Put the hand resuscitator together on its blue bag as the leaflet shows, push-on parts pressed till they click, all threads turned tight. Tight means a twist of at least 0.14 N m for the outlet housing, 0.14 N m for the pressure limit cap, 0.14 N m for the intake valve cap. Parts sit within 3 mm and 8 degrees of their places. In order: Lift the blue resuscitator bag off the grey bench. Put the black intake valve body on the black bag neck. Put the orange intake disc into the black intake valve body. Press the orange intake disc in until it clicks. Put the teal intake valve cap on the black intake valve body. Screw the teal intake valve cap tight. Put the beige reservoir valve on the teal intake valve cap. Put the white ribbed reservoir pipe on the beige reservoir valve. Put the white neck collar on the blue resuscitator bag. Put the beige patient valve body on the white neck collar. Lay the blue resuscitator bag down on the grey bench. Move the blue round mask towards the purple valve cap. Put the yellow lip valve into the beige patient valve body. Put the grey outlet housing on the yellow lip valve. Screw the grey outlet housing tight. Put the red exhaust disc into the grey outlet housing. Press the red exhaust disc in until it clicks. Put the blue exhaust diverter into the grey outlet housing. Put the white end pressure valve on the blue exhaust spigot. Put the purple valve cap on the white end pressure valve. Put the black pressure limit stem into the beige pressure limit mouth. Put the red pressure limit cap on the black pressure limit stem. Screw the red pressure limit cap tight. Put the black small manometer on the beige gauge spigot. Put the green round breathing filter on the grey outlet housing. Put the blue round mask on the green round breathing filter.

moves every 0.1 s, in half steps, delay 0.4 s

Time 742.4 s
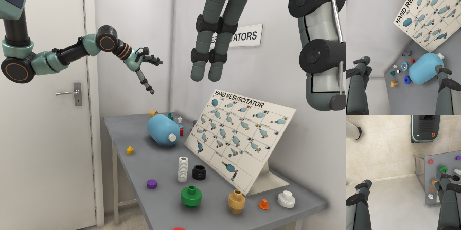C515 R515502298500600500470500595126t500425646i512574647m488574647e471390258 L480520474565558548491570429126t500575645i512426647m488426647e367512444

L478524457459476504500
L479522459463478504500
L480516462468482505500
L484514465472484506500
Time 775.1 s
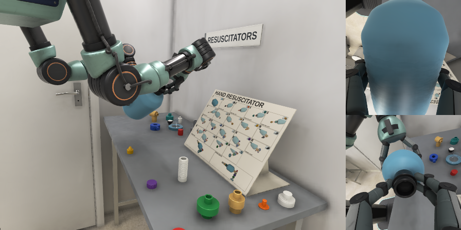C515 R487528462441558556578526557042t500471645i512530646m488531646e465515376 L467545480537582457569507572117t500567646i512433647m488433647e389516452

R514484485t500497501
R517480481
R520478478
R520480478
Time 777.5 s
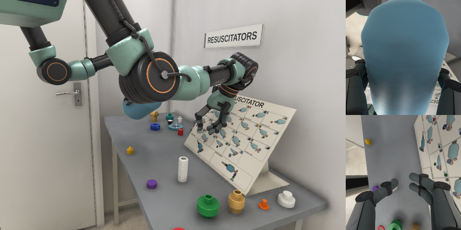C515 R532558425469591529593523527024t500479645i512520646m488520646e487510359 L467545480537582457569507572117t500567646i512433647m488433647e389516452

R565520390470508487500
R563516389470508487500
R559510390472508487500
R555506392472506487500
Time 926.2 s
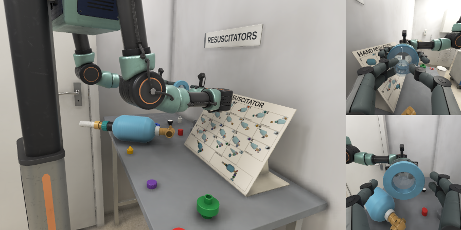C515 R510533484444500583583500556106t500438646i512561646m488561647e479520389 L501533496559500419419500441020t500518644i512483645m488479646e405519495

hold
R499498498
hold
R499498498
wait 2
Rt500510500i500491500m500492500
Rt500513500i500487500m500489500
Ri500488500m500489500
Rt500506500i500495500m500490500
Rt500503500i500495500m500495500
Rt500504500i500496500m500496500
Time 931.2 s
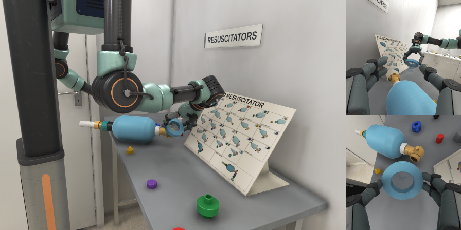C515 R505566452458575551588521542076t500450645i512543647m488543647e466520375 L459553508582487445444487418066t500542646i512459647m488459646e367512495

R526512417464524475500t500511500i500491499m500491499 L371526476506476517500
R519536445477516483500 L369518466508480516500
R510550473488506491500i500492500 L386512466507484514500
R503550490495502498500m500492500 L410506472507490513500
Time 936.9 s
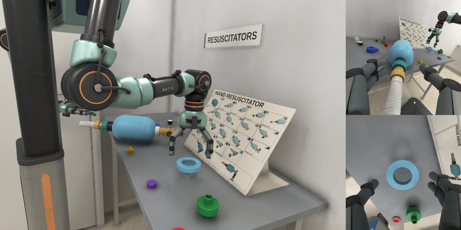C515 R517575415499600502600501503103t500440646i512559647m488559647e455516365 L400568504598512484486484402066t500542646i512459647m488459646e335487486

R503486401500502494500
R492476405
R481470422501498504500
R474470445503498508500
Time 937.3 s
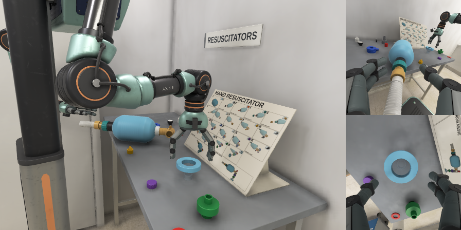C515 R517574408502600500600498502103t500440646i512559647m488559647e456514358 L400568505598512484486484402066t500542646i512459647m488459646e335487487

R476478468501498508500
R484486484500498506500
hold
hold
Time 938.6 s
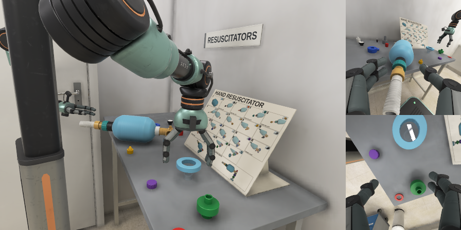C515 R512567390499600502600501506103t500440646i512559647m488559647e476487323 L398568505598512486488484402066t500542646i512459647m488459646e332487486

B497550576
B496549574
B497544567
B498537557
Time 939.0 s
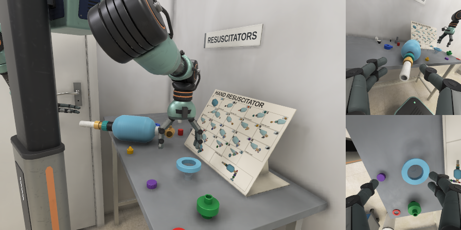C515 R506567419499600501597501522103t500440646i512559647m488559647e481487346 L373568513599512503505484401066t500542646i512459647m488459646e313487483

B499528544
B499517528
B500507512
hold
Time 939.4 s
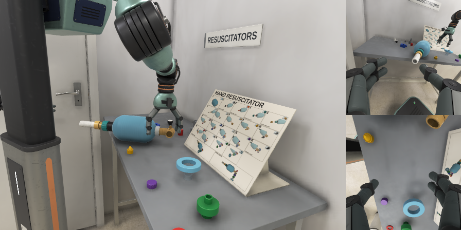C515 R491567451499600500591501542103t500440646i512559647m488559647e483487374 L342568515596512523525484405066t500542646i512459647m488459646e289487474

hold
hold
hold
hold
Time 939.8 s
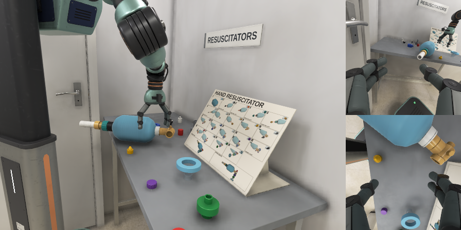C515 R482567464499600500587501550103t500440646i512559647m488559647e482487387 L328568515594512532534484407066t500542646i512459647m488459646e280487468

hold
hold
hold
hold
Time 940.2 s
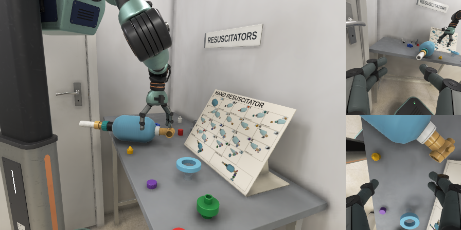C515 R484567463498600501587501550103t500440646i512559647m488559647e482487387 L330568514594512532534484407066t500542646i512459647m488459646e281487468

L533502491499506496500
L567504481495514493500
L603506472495522491500
L621506466495528491500
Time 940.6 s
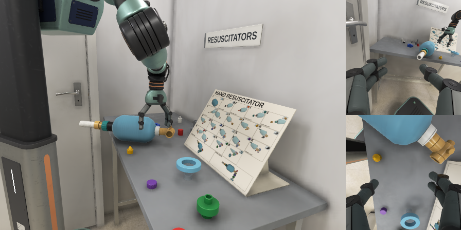C515 R483567463499600501587501550103t500440646i512559647m488559647e482487387 L329568514594512532534484407066t500542646i512459647m488459646e280487468

L635502467497530491500
L639500472498532494500
L641500480501532497500
L638498488503530503500
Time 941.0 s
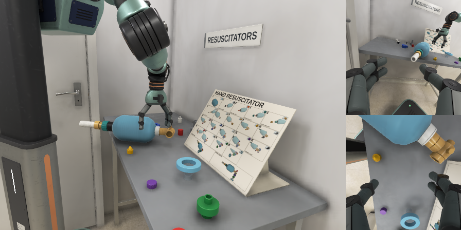C515 R483567463499600501587501550103t500440646i512559647m488559647e482487387 L342569510597509523525481405066t500542646i512459647m488459646e285491466

L641496497506530506500
L635494505510526509500
L610494512510520509500
L574494512507512508500
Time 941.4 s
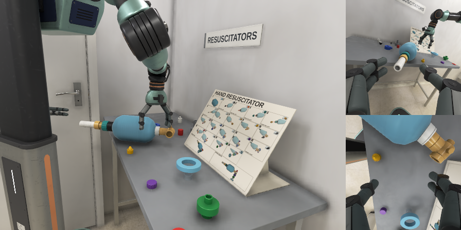C515 R484567463498600501587501550103t500440646i512559647m488559647e482487387 L369569504600504503503479402066t500542646i512459647m488459646e298500462

L537496508504506505500
hold
hold
hold
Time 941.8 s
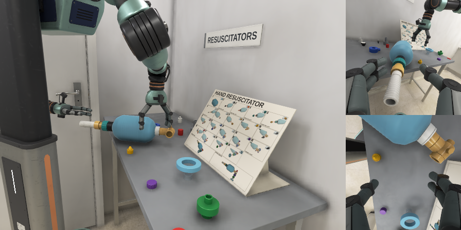C515 R484567463498600501587501550103t500440646i512559647m488559647e482487387 L396569504598510486487484402066t500542646i512459647m488459646e315509461

hold
hold
hold
L496500501
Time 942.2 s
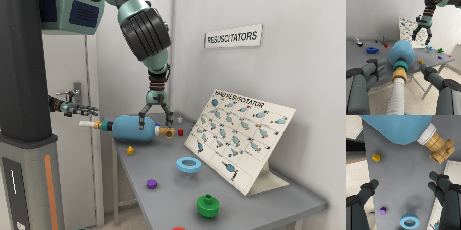C515 R484567463498600501587501550103t500440646i512559647m488559647e482487387 L401568505598512483485486402066t500542646i512459647m488459646e318510461

hold
hold
hold
L500516500
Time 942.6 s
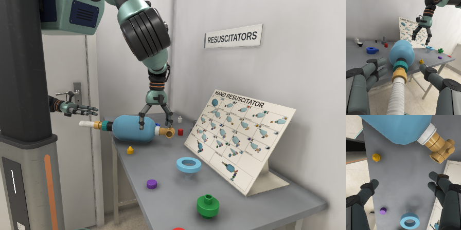C515 R484567463498600501587501550103t500440646i512559647m488559647e482487387 L401568505598512483485486402066t500542646i512459647m488459646e318510461

L500534500
L502550499498500501500
L506554500499500503500
L516548498
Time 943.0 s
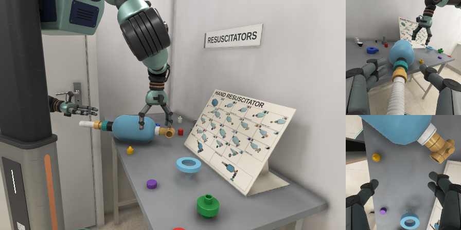C515 R484567463498600501587501550103t500440646i512559647m488559647e482487387 L401568506598512483485486402066t500542646i512459647m488459646e318510461

L524536496
L523522494
L520512495
L510506499
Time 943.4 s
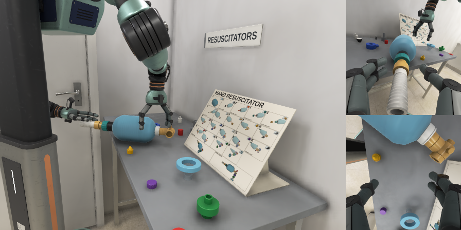C515 R484567463498600501587501550103t500440646i512559647m488559647e482487387 L401577505598512483485485402066t500542646i512459647m488459646e321513465

hold
L498500501
hold
Lt500496500i500504500m500504500
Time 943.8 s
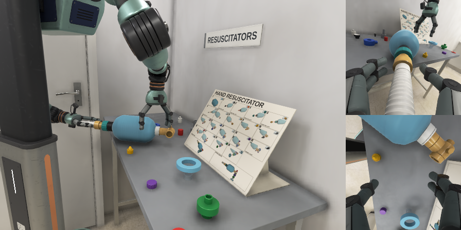C515 R484567463498600501587501550103t500440646i512559647m488559647e482487387 L406583504598513483485485402066t500542646i512459647m488459646e327515468

Lt500488500i500512500m500512500
Lt500488500i500512500m500512500
Lt500488500i500512500m500512500
Lt500495499i500504499m500503500
Lt500481494i500514496m500514497
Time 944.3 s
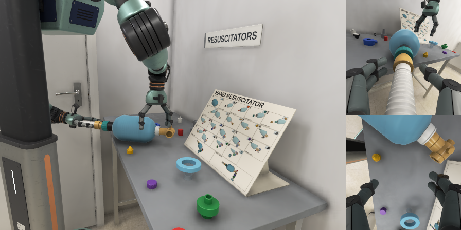C515 R484567463498600501587501550103t500440646i512559647m488559647e482487387 L407583504598513483485485402065t500541646i512460647m488460646e327515468

Lt500497499i500503499m500502499
Lt500482494i500515496m500514496
Lt500468485i500527490m500525491
Lt500460478i500534486m500532487
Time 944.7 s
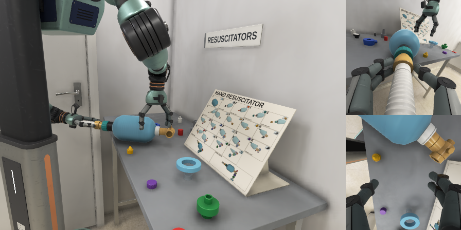C515 R484567463498600501587501550103t500440646i512559647m488559647e482487387 L407583504598513483485485402038t500528645i512473647m488473646e327515468

Lt500464481i500531488m500529489
Lt500468485i500527490m500525491
Lt500474489i500523492m500520493
Lt500477491i500521494m500518495
Li500520494
hold
Lt500478492
R500494500t500509500i500492500m500492500 L498498501496500501500t500473489i500524492m500522493
R503488501t500513500i500488500m500489500 L499494503491500503500t500472488i500525492m500523492
R503480501501500497500i500488500m500489500 L500490506482498509500
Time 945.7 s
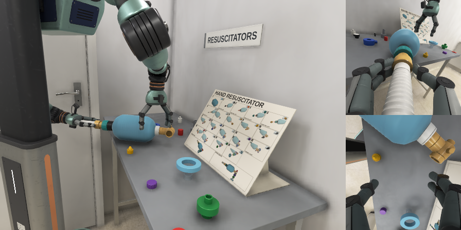C515 R484567463498600501587501550103t500440646i512559647m488559647e482487387 L407583504598513483485485402033t500524644i512474646m488475646e327515468

R503476501t500506500i500488500m500489500 L500484511476498511500t500471487
R498476501502500499500t500503500i500488500m500488500 L500482511472496512500
R494480500t500504500i500488500m500488500 L500482513470496513500
R491484499t500506500i500488500m500488500 L500482513469496513500t500468484i500528489m500526490
R491490499503500501500t500508500i500488500m500488500 L500482513470496511500t500464481i500531487m500529488
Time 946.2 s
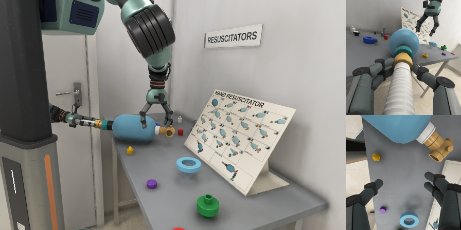C515 R484565463499600501587500550082t500451646i512549647m488550647e486485387 L407582505597515483486478403032t500524644i512475646m488476646e327515467

R489500500504498499500t500509500i500488500m500488500 L500482511470494511500t500461478i500534485m500532486
R487506500504498499500t500512500i500495500m500489500 L500482511470494511500
R485512501504500499500t500512500i500495500m500494500 L500482511470494511500
R485516499504500499500t500512500i500496500m500496500 L498482513468494511500
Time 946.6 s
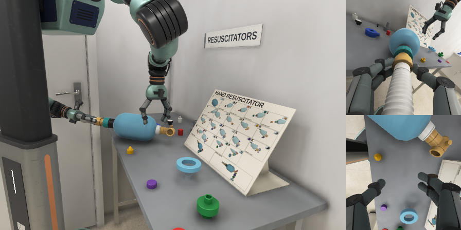C515 R484561463499600502587500550063t500455646i512535647m488536647e492479387 L407579507596520482492458410032t500524644i512475646m488475646e326514465

R485520499504500499500t500504499i500494499m500495499 L500482513468494511500
R482520498503498497500t500517494i500484495m500485495 L500482513468492511500
R480522497t500505499i500497499m500497499 L500482511470492511500
R477522495t500516495i500490497m500491497 L498482513470492511500
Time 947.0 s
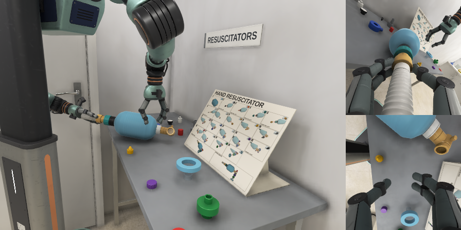C515 R482562463500600504586498550040t500468646i512526647m488524647e488480385 L408576510595523481499439421032t500524644i512475646m488475646e325513464

R475522496t500495503i500507503m500508503 L498482513468492511500
R475520496499500498500i500507502 L500482513468490511500
R473522497m500508502 L500480513467490509500
R471522495499498498500 L500482513467490509500
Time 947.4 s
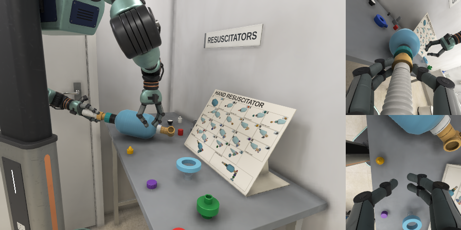C515 R479567463501600506586496551015t500482643i512515644m488514644e475487383 L408573512594527481508423436032t500524644i512475646m488475646e324513464

R469520496497498499500 L500482513467488509500
R467518497 L500480511467488509500
R465518497496498501500 L499480509465488510500
R463518496496498501500 L501480508465488510500
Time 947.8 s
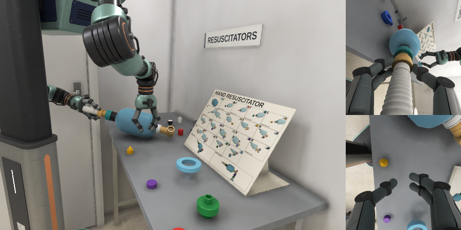C515 R474571462502600506586495551025t500478645i512520646m488521647e460493383 L408569514593530480518412456032t500524644i512475646m488475646e323513464

R461516499494498502500 L500480506465488508500
R459516498494498502500 L500480506464488506500
R464512500494498502500 L499482504468490505500
R470508498 L499484504476492504500
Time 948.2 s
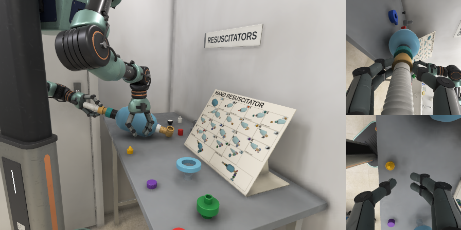C515 R467576461502600505585496552028t500477646i512522646m488522647e444497385 L408565517593532481528406480032t500524644i512475646m488475646e322512464

R483504500499500503500 L499490503486494503500
hold
R500500500
L502498499499500498500
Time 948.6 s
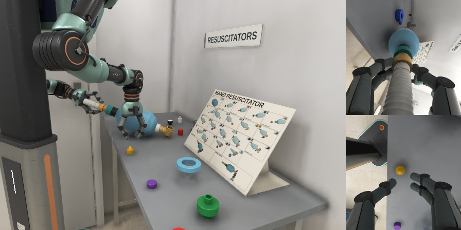C515 R459579461500600501584499554028t500477646i512522646m488522647e429499390 L408562518593532481534406505032t500524644i512475646m488475646e322512464

hold
hold
hold
R500510500 Lt500462480
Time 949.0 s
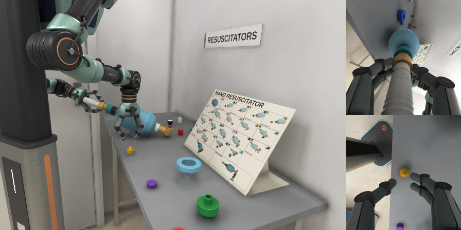C515 R457580460499600500584500554028t500477646i512522646m488522647e425499391 L408561518593533481535407512032t500524644i512475646m488475646e321512464

R500524500499500498500
R499542498
R500550500
R500542500
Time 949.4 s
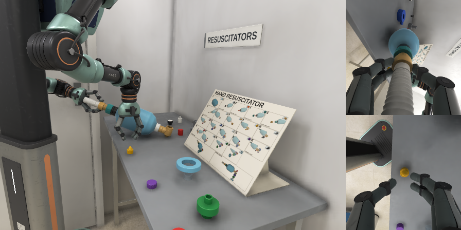C515 R457580461499600500584500554028t500477646i512522646m488522647e425499391 L408561518593532481535407513032t500524644i512475646m488475646e321512464

R500528500
R500512500
hold
hold
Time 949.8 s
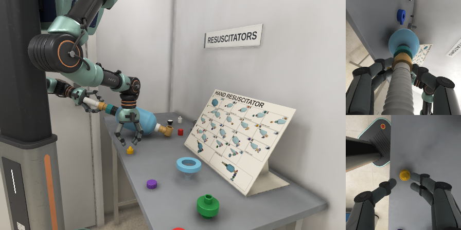C515 R457587460500600500584500554028t500477646i512522646m488522647e425500394 L408561518593532481535407512032t500524644i512475646m488475646e321512464

Rt500505500i500496500m500496500
Rm500495500
Rt500505500i500496500
Rt500505500i500495500m500495500
Rt500505500m500495500
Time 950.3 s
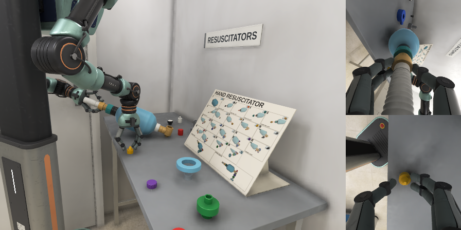C515 R457591460500600500584500554028t500477646i512522646m488522647e426501395 L408561518593532481535407512032t500524644i512475646m488475646e321512464

Rt500505500i500495500m500495500
Rt500505500i500495500m500495500
Rt500505500i500495500m500495500
Rt500501500i500499500m500499500
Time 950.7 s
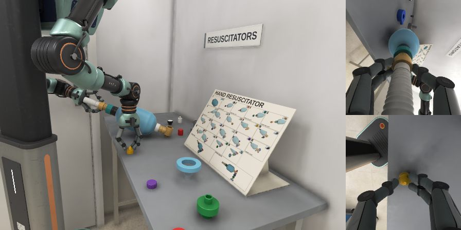C515 R457591460500600500584500554017t500483646i512517646m488517647e426501395 L408561518593532481535407512032t500524644i512475646m488475646e321512464

Rt500504498i500498499m500497499
Rt500506497i500496498m500496498
hold
hold
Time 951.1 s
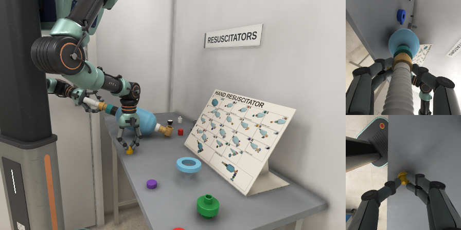C515 R457591461500600500584500554008t500487646i512513647m488513647e426501395 L408561518593532481535407512032t500524644i512475646m488475646e321512464

Rt500504498i500497499m500496498
Rt500503499m500498499
R500496500t500501500i500499500m500500501
R502478499i500498500m500500501
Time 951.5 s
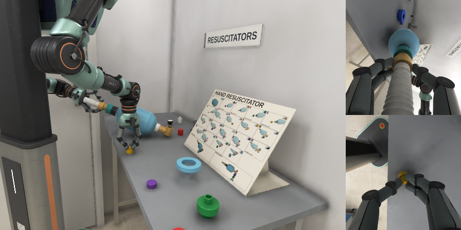C515 R457591460500600500584500554004t500490645i512511646m488510646e425501395 L408561518593532481535407512032t500524644i512475646m488475646e321512464

R505458502498498501500
R518446504492494501500t500502499i500497499
R536448506485490501500
R570470511477486500500
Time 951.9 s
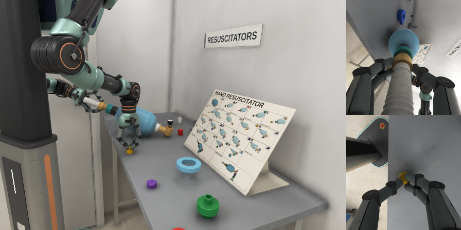C515 R457590460500600500584500554003t500490645i512512646m488509646e425501395 L408561518593532481535407512032t500524644i512475646m488475646e321512464

R598494519470484500500
R610508535473488503500t500502500
R606508554481494507500
R589506579496504514500
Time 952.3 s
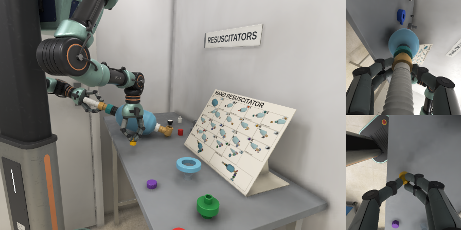C515 R462580461500600493582504557003t500491645i512511646m488509646e429502394 L408561518593532481535407512032t500524644i512475646m488475646e321512464

R572502597507512521500
R565492611515518524500i500496499m500498499
R563482612517520524500
R565466611519522523500
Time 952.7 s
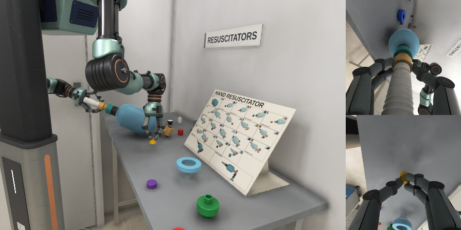C515 R483582469498597477577516562003t500491645i512511646m488509646e453512407 L408561518593532481535407512032t500524644i512475646m488475646e321512464

R561458601519522523500t500504498
R552456581517518517500
R534466554513514512500t500503499
R516480526i500496498
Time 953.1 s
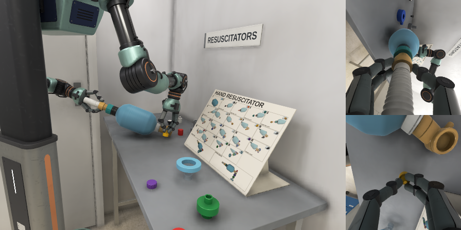C515 R496580492479597488581524553002t500491645i512511647m488509646e472515426 L408561518593532481535407513032t500524644i512475646m488475646e321512464

R503490508
R497496499
hold
hold
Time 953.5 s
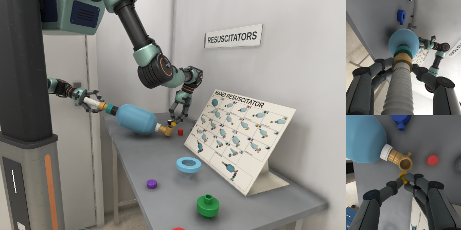C515 R506572508467594501584529546002t500491645i512511647m488509646e484511438 L408561519593532481535407513032t500524644i512475646m488475646e321512464

hold
R497498499
R495498498
hold
hold
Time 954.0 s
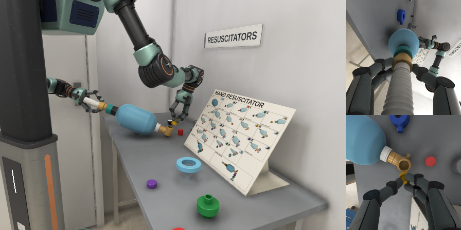C515 R506572508467594501584529546002t500491645i512511646m488509646e485511439 L408561519593532481535407513032t500524644i512475646m488475646e321512464

hold
R488506508503502497500
R479514518506504494500 Lt500463481i500535484m500533485
R477516519508504493500
R484512514507502495500
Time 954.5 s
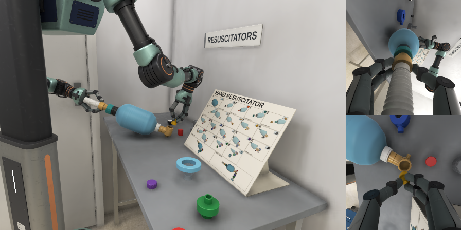C515 R505572508467594501584529546002t500491645i512511646m488509646e485511438 L408561519593532481535407513032t500524644i512475646m488475646e321512464

R489508506503500497500
hold
hold
hold
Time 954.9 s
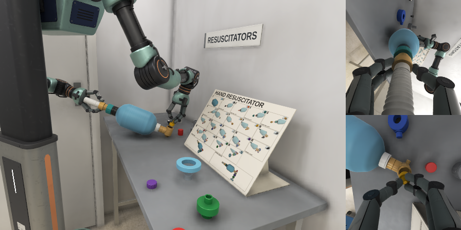C515 R502575511471595506586524545002t500491645i512511646m488509646e481513439 L408561519593532481535407513032t500524644i512475646m488476646e321512464

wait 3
R498502501497500499500
R496506501
R494508500 L497498499500500500500
R493508498
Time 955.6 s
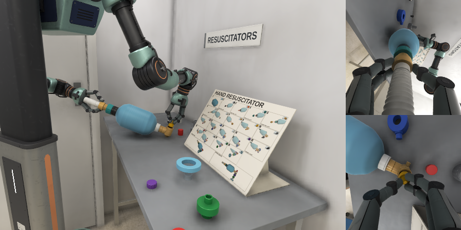C515 R502576512471596506586523546002t500491645i512511646m488509646e480514439 L408561519593532481535407513032t500524644i512475646m488476646e321512464

R495508498i500495498m500499500
R496508499
R496508499
R494510500
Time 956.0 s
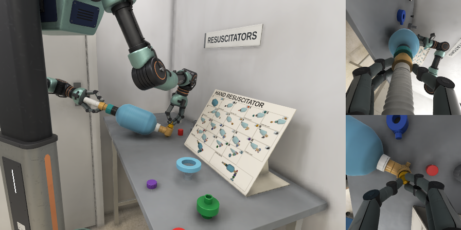C515 R501577512472596505586523545002t500491645i512511646m488509646e479514440 L408561519593532481535407513032t500524644i512475646m488476646e321512464

R494510500
R496508499
R493510498
R493514498t500504498i500495498
